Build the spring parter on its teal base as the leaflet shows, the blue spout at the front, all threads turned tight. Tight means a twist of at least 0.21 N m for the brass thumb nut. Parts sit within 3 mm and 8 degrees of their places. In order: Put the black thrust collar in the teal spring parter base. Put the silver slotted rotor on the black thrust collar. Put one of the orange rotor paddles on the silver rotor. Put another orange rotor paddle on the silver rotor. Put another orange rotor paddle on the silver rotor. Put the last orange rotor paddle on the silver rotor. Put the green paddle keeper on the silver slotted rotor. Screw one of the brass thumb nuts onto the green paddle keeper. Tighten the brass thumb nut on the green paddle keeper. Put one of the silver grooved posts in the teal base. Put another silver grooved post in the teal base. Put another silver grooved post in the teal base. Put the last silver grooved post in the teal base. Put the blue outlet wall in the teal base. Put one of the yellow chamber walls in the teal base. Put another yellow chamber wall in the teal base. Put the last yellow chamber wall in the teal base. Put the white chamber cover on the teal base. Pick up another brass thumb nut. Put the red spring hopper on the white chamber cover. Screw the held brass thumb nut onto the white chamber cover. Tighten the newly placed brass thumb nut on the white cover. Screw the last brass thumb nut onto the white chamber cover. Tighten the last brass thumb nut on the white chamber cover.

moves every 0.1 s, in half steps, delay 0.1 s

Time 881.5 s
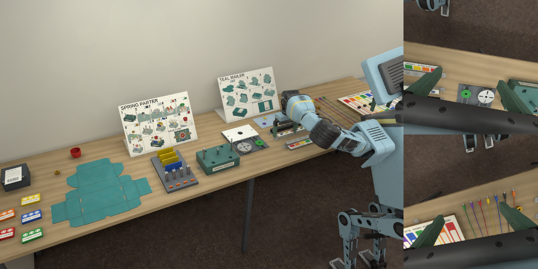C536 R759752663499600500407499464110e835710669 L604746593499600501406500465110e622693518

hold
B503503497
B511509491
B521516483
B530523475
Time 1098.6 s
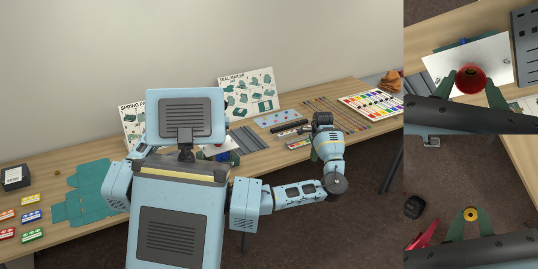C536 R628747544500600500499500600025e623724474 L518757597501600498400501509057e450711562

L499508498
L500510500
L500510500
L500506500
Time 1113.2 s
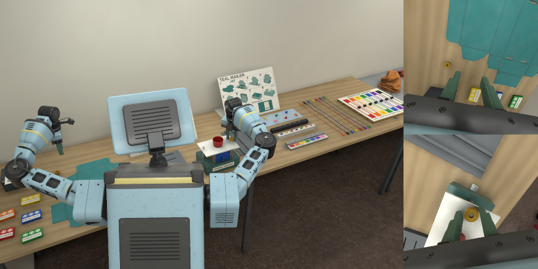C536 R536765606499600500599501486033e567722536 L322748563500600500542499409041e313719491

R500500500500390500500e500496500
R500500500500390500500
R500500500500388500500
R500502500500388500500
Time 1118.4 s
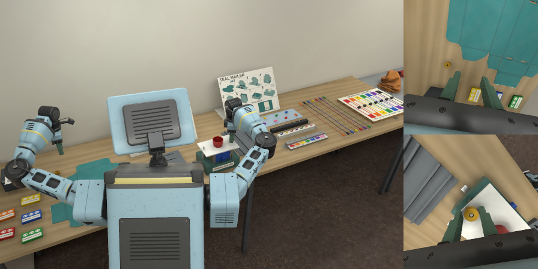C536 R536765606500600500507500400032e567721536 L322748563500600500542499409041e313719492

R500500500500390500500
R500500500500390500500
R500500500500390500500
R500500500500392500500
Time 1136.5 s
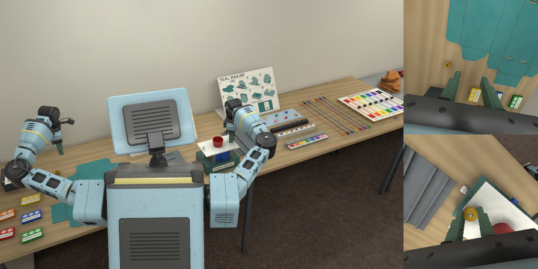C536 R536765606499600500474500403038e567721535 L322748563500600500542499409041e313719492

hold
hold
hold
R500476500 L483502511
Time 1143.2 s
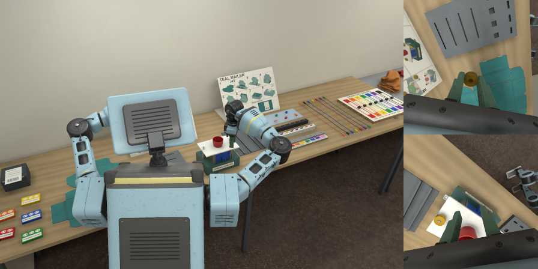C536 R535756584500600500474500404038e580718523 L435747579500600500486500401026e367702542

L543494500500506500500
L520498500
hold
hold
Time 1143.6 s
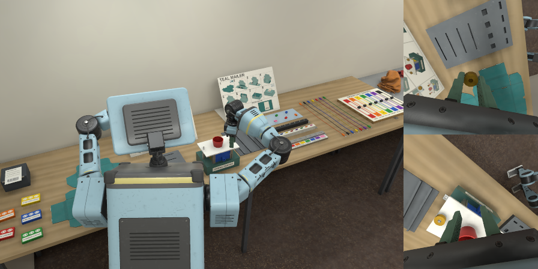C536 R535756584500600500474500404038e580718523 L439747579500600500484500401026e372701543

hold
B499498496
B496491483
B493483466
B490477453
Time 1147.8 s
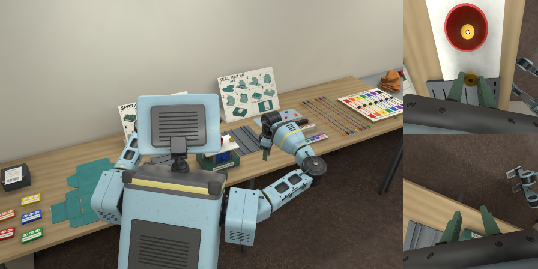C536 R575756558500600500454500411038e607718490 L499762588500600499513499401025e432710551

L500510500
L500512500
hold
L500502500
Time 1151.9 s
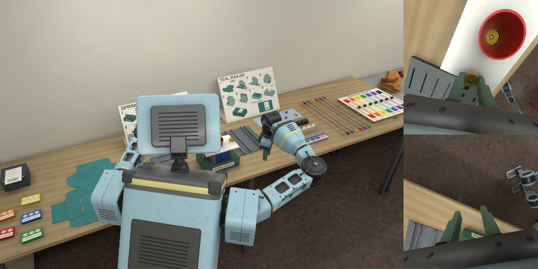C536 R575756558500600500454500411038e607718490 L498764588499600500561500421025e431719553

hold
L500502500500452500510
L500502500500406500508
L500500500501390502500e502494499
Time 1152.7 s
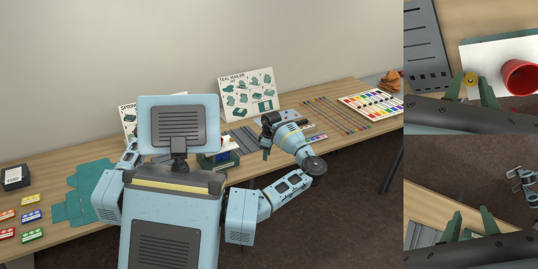C536 R575756558500600500454500411038e607718490 L499764588499600499593501537033e431719553

L500498500501390502500
L500500500503390500500e498496501
L500502500503390500500
Re500500500 L500500500503390500500e499492498
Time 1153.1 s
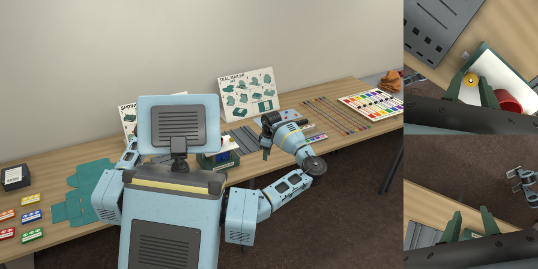C536 R575756558500600500454500411038e607718490 L499764588499600500544501590033e431718553

L500500500501390502500
L500498500501390502500
L500500500502390499500e500492500
L500500500503390500500
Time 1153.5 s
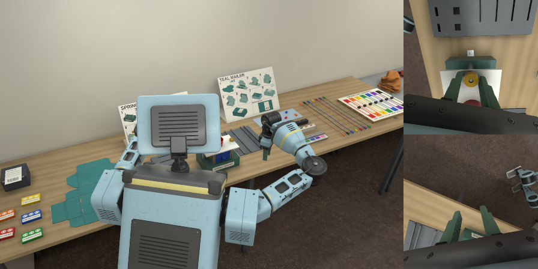C536 R575756558500600500454500411038e607718490 L499764588499600499463500593033e431717553

L500500500503392500500
L500500500503390500500e496494498
L498500501502388499500
L500500500500390500500
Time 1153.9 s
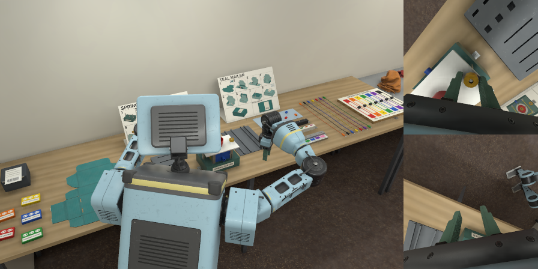C536 R575756558500600500454500411038e607718490 L499764588499600500406500534033e431715553

L500500500501392502500e503494498
L500500500501390502500
L500500500503390500500e498486497
L500502500503390500500
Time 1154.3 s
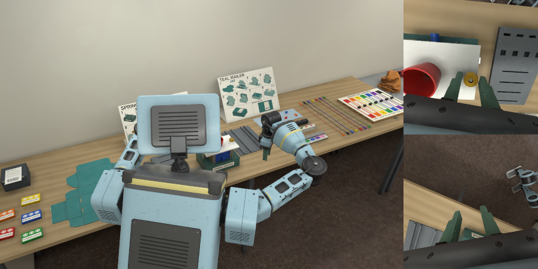C536 R575756558500600500454500411038e607718490 L499764588499600499412499453033e431714552

L500498500503390500500
L500500500503390500500
L500500500503398500482e500490497
L500500500500438500500
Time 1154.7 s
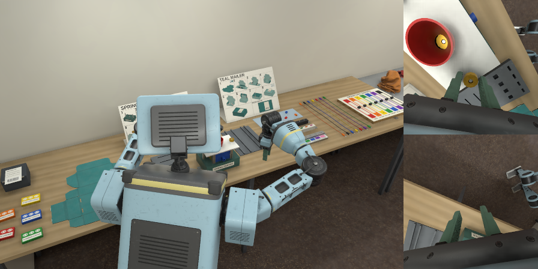C536 R575756558500600500454500411038e607718490 L499764588499600500473499404031e431712552

L500500500500486500500
L500500500499544498500
L500500500499586498500
L500500500497604500500e500504500
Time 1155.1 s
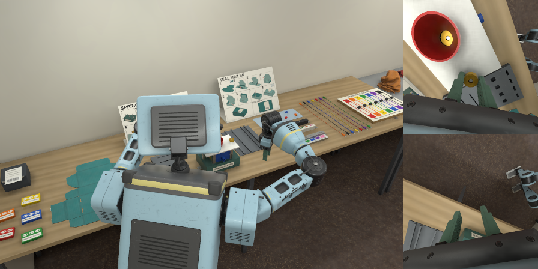C536 R575756558500600500454500411038e607718490 L499764588500600500451499413026e431713552

L500500500497610500500
L500500500497612500500
L500500500497610500500
L500500500497608500500e499500498
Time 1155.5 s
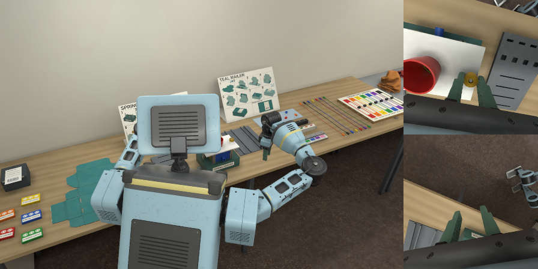C536 R575756558500600500454500411038e607718490 L499764588500600499401500489026e431715553

L500500500500610500500
L500500500500610500500
L500500500497612500500
L500500500497612500500e503504500
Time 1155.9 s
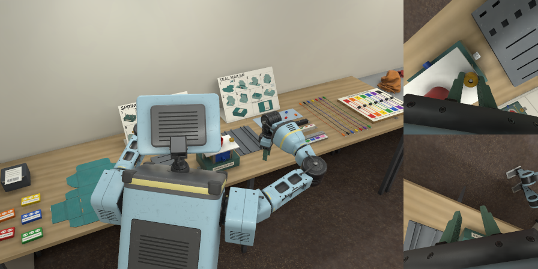C536 R575756558500600500454500411038e607718489 L499764588500600499419500559025e431716553

L500500500497610500500
L500500500497610500500
L500500500497610500500e500504500
L500500500497610500500
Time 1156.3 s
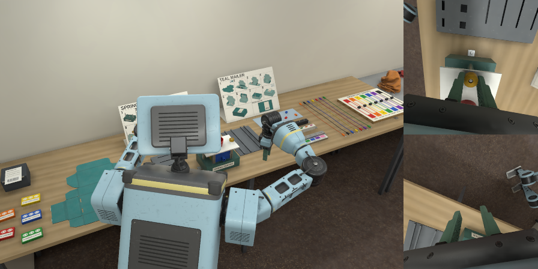C536 R575756558500600500454500411038e607718490 L499764588499600500490500599025e431717553

L500500500497608500500
L500500500496610501500e504504499
L500500500496610501500
L500500500496610501500
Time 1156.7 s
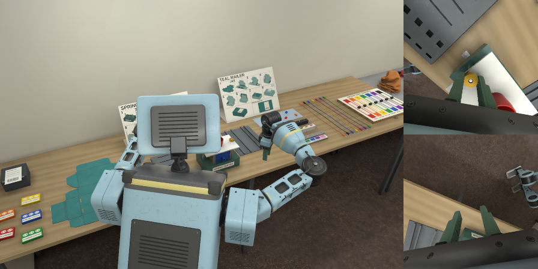C536 R575756558500600500454500411038e607718490 L499764588500600500574500567025e431718553

L500500500497610500500e501500502
L500500500497610500500
L500500500497612500500
L500500500497610500500e500502500
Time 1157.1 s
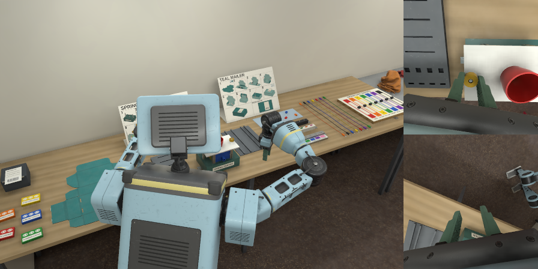C536 R575756558500600500454500411038e607718490 L499764588500600500600500501025e431719553

L500500500497610500500
L500500500497608500500
L500500500497604500500
L500500500498564501500e504494499
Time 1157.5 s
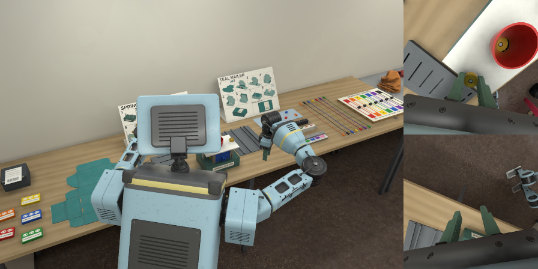C536 R575756558500600500454500411038e607718490 L498764588500600500569500428025e431720554

L502500499498522501500
hold
hold
L500500500500454500510
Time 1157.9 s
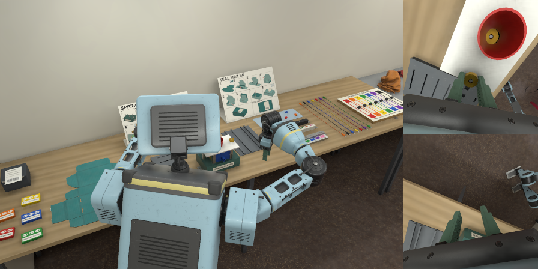C536 R575756558500600500454500411038e607718490 L499764588499600500565500424026e431719553

L500500500500406500508
L500500500501390502500
L500500500501390502500e502494499
L500500500501390502500
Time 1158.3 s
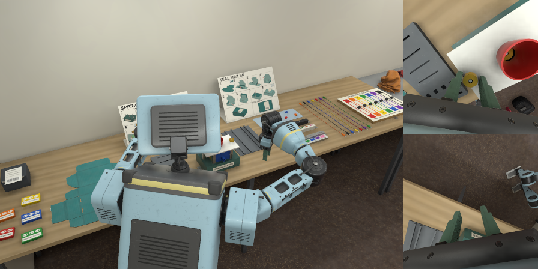C536 R575756558500600500454500411038e607718490 L499764588499600499599501486033e431719553

L498500501503390500500
L500500500503390500500e498494501
L500500500501390502500
L502500499501392502500
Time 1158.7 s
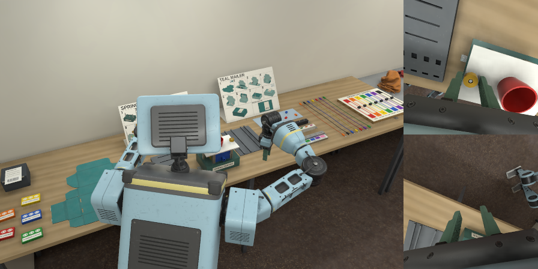C536 R575756558500600500454500411038e607718490 L499764588499600499577501564033e431718553

L500500500503390500500e498494501
L498500501503390500500
L498500501503390500500
Re498500501 L500502500501390502500e499494498
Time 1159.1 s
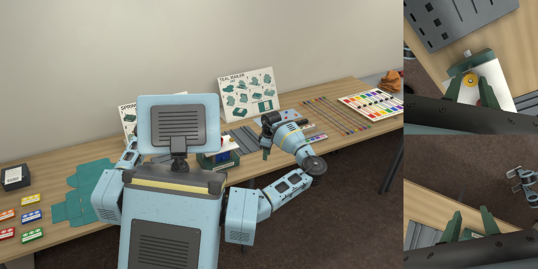C536 R575756558500600500454500411038e607718489 L499765588499600500504500600033e431718553

L500500500502390499500
L500498500503390500500
L500498500501390502500e503494498
L502500499500390500500
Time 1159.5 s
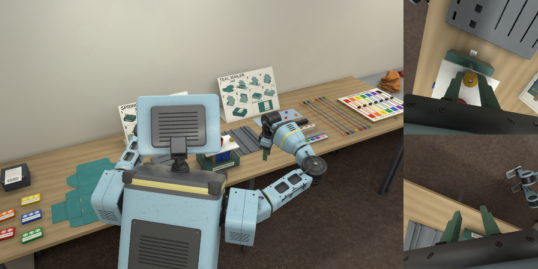C536 R575756558500600500454500411038e607717489 L499764588499600499422500562033e431717553

L500500500503390500500e496492498
L500500500503390500500
L500498500503390500500
L500500500501390502500e499490496
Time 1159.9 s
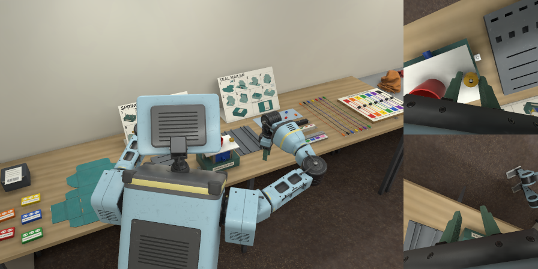C536 R575756558500600500454500411038e607717489 L499764588499600499401499483033e431716553

L500500500501388502500
L500500500503390500500
L500502500503390500500e496494498
L500500500503390500500
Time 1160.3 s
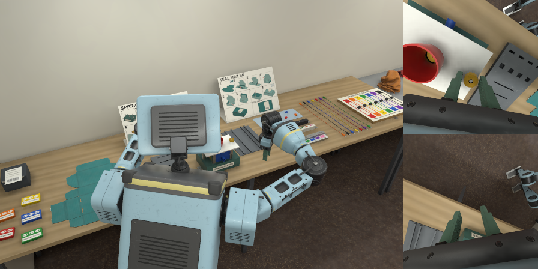C536 R575756558500600500454500411038e607717489 L499765588499600499438499421033e431714552

L500498500503398500482
L500500500502436499500e497494500
L500500500500486500500
L500500500500544500500
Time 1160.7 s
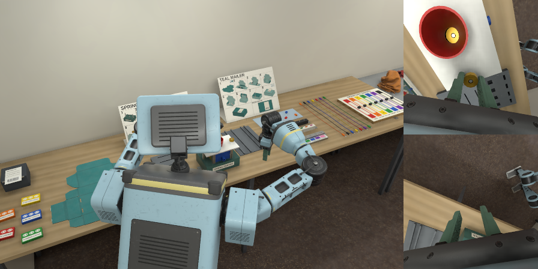C536 R575756558500600500454500411038e607717489 L499764588499600499480499402026e431713552

L500500500497588500500
L500500500497606500500e497504500
L500500500497610500500
L500500500497610500500
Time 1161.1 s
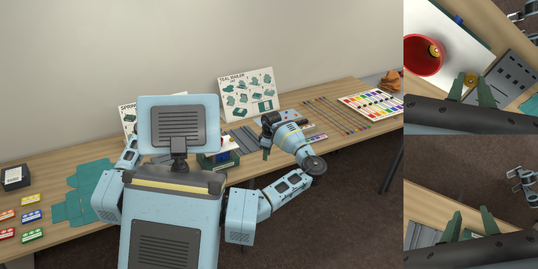C536 R575756558500600500454500411038e607717489 L499764588499600500419499441026e431714552

L500500500497610500500e497504500
L500500500497610500500
L500500500497610500500
L500500500497612500500
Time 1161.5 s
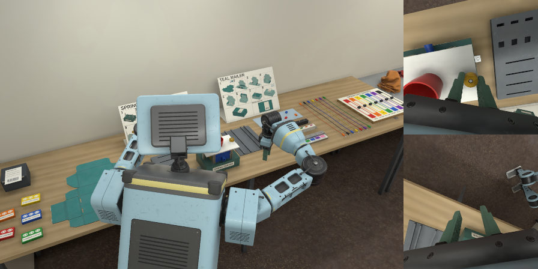C536 R575756558500600500454500411038e607717489 L499764588499600499402500520025e431716553

Re500502500 L500500500497610500500e500502500
L500500500497610500500
L500500500497610500500
L500500500497612500500e500504500
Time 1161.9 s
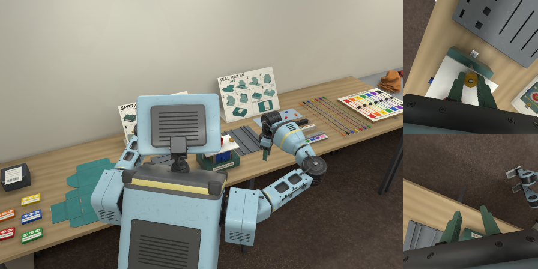C536 R575756558500600500454500411038e607717489 L499764588499600500449500586025e431717553

L500500500496610498500
L500500500496610498500
L500500500497610500500e499504498
L500500500497610500500
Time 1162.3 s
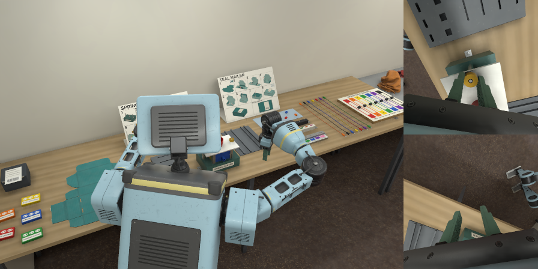C536 R575756558500600500454500411038e607718489 L499764588500600500530500595025e431718553

L502500499496610501500
L500500500496610501500e506500501
L500500500496612501500
L500500500497612500500
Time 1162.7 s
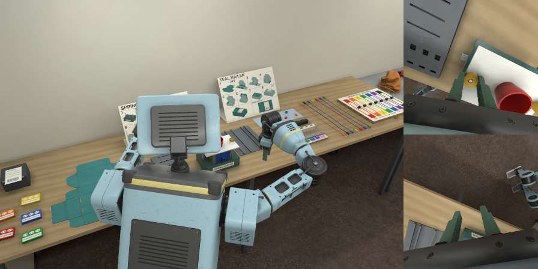C536 R575756558500600500454500411038e607718489 L499765588500600500591500541025e431719553

L500500500497610500500
L502500499497610500500e499500498
L502500499497610500500
L500500500497610500500
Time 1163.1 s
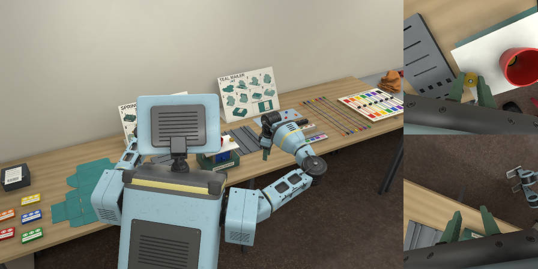C536 R575756558500600500454500411038e607717489 L499765588500600500592500460025e431720553

L500500500497602500500e503498500
L500500500497562500500
L500500500498522501500
hold
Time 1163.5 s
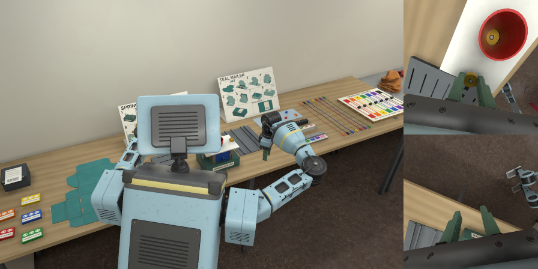C536 R575756558500600500454500411038e607718489 L499765588499600500561500421025e431719553

hold
L500500500500452500510
L500500500502406499508
L500500500503392500500
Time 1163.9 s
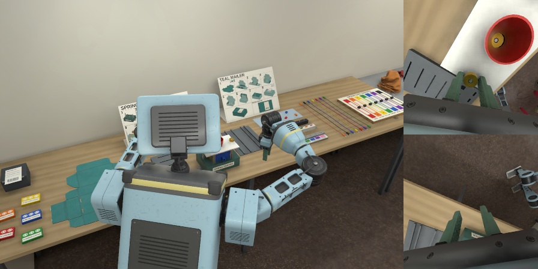C536 R575756558500600500454500411038e607718489 L499765588500600500585500447033e431720554

L500500500501392502500e502492499
L502500499501388502500
L500500500501390502500
L500500500503390500500
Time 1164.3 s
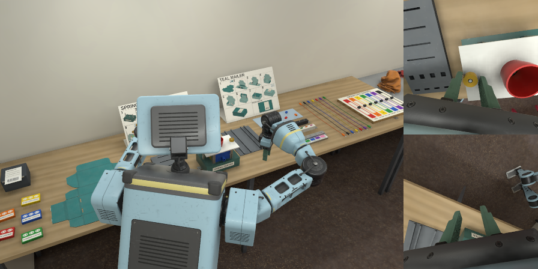C536 R575756558500600500454500411038e607718489 L499765588499600499596501527033e431719553

L500500500503390500500e497494500
L499500498502390499500
L500500500501390502500
L500502500501390502500e502494499
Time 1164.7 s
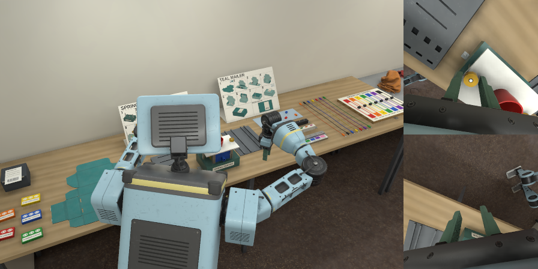C536 R575756558500600500454500411038e607718489 L499765588499600499544501590033e431719553

L500500500503390500500
L498500501503390500500
Re498500501 L500502500500390500500e500494500
Re500508503 L500500500500390500500
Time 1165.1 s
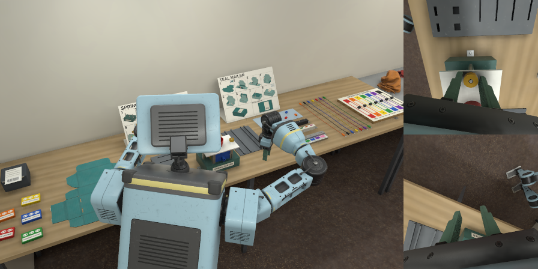C536 R575756558500600500454500411038e607717489 L499765588499600499463501593033e431717553

L500498500503390500500
L500498500503390500500
L500500500501390502500e500494497
L500500500501390502500
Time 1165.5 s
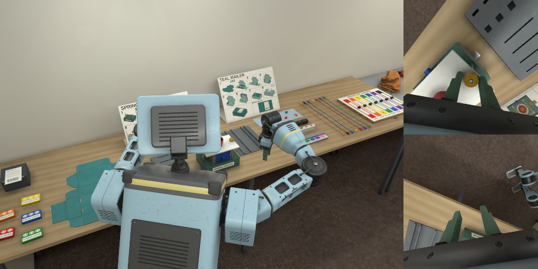C536 R575756558500600500454500411038e607718490 L499765588499600499406500535033e431716553

L500500500503388500500
L500500500503390500500e499492498
L500500500503390500500
L500500500503390500500
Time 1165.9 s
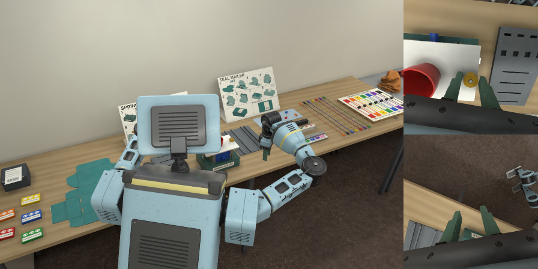C536 R575756558500600500454500411038e607718490 L499765588499600500417499445033e431715553

L500500500502390499500e499488498
L500500500502390499500
L500498500501398502482
L500502500500436500500
